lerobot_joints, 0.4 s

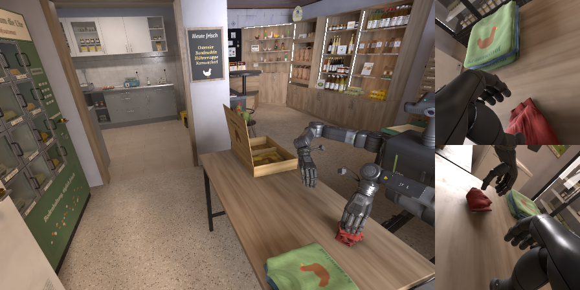R joints 99 67 -84 107 122 -47 -40, 500 -185 902, 12 29 -95, 35 88 31, 62, tips 15 8 124, 21 85 125, 4 85 125, -12 86 121, -28 88 109. L joints 110 25 -94 108 65 -98 106, 521 73 882, -3 -1 -100, -91 -42 3, 60, tips 15 -9 124, 21 -84 125, 4 -84 125, -12 -85 121, -28 -87 109. Torso joints 169. Base. Camera 1169 528 1543, -23 -88 -42, -96 28 -6
{"right_j1.pos": 98.6, "right_j2.pos": 67.0, "right_j3.pos": -84.2, "right_j4.pos": 107.2, "right_j5.pos": 122.2, "right_j6.pos": -47.0, "right_j7.pos": -40.1, "right_grip.pos": 65, "right_thumb_x.pos": 14.7, "right_thumb_y.pos": 8.1, "right_thumb_z.pos": 124.3, "right_index_x.pos": 20.9, "right_index_y.pos": 85.2, "right_index_z.pos": 125.3, "right_middle_x.pos": 4.5, "right_middle_y.pos": 85.3, "right_middle_z.pos": 124.9, "right_ring_x.pos": -12.3, "right_ring_y.pos": 85.7, "right_ring_z.pos": 121.5, "right_little_x.pos": -27.8, "right_little_y.pos": 88.1, "right_little_z.pos": 109.5, "left_j1.pos": 110.5, "left_j2.pos": 25.0, "left_j3.pos": -93.7, "left_j4.pos": 108.0, "left_j5.pos": 64.7, "left_j6.pos": -98.2, "left_j7.pos": 105.9, "left_grip.pos": 62, "left_thumb_x.pos": 14.8, "left_thumb_y.pos": -9.3, "left_thumb_z.pos": 124.1, "left_index_x.pos": 21.0, "left_index_y.pos": -84.0, "left_index_z.pos": 125.5, "left_middle_x.pos": 3.5, "left_middle_y.pos": -83.9, "left_middle_z.pos": 125.0, "left_ring_x.pos": -12.2, "left_ring_y.pos": -84.8, "left_ring_z.pos": 121.3, "left_little_x.pos": -27.9, "left_little_y.pos": -86.6, "left_little_z.pos": 109.3, "t1.pos": 169.3, "forward.pos": 0.0, "left.pos": 0.0, "turn_left.pos": 0.0}

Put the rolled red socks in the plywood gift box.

{"right_j1.pos": 98.3, "right_j2.pos": 66.9, "right_j3.pos": -84.4, "right_j4.pos": 107.0, "right_j5.pos": 122.2, "right_j6.pos": -46.8, "right_j7.pos": -40.4, "right_grip.pos": 65, "right_thumb_x.pos": 15.1, "right_thumb_y.pos": 7.3, "right_thumb_z.pos": 124.2, "right_index_x.pos": 21.0, "right_index_y.pos": 84.4, "right_index_z.pos": 125.5, "right_middle_x.pos": 4.5, "right_middle_y.pos": 85.3, "right_middle_z.pos": 124.9, "right_ring_x.pos": -12.3, "right_ring_y.pos": 85.6, "right_ring_z.pos": 122.0, "right_little_x.pos": -27.7, "right_little_y.pos": 88.3, "right_little_z.pos": 109.4, "left_j1.pos": 111.4, "left_j2.pos": 24.8, "left_j3.pos": -94.6, "left_j4.pos": 110.1, "left_j5.pos": 64.4, "left_j6.pos": -98.6, "left_j7.pos": 107.6, "left_grip.pos": 62, "left_thumb_x.pos": 14.9, "left_thumb_y.pos": -9.2, "left_thumb_z.pos": 124.1, "left_index_x.pos": 20.9, "left_index_y.pos": -84.2, "left_index_z.pos": 125.5, "left_middle_x.pos": 3.6, "left_middle_y.pos": -84.1, "left_middle_z.pos": 125.1, "left_ring_x.pos": -12.2, "left_ring_y.pos": -85.0, "left_ring_z.pos": 121.3, "left_little_x.pos": -27.9, "left_little_y.pos": -86.2, "left_little_z.pos": 109.2, "t1.pos": 170.8, "forward.pos": 0.0, "left.pos": -0.2, "turn_left.pos": 0.0}
